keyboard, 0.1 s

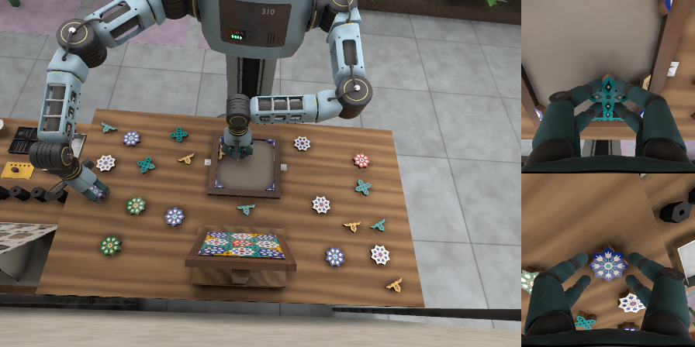R -442 868 326, 1 100 0, -83 0 56, 53, tips 19 -35 131, 19 35 131, -19 34 131, -19 -34 131. L -8 858 476, 0 100 0, -100 0 3, 12, tips 19 15 130, 19 -14 131, -19 -14 130, -19 15 130. Base. Camera 897, 7 91 42, 100 -8 0

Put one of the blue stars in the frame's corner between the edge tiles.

R> f2 x2 thumb 0 3 0 index 0 -3 0 middle 0 -3 0 ring 0 3 0 L> f3 x12
